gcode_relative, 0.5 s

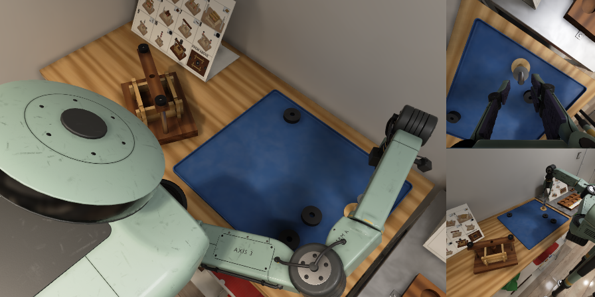R 695 -281 173, 0 -1 -100, -86 -50 0, 40. Base. Camera 54 -348 1046, 42 39 -82, 70 -71 2

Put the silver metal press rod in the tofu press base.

G91 G1 X0.0 Y0.3 Z-33.3
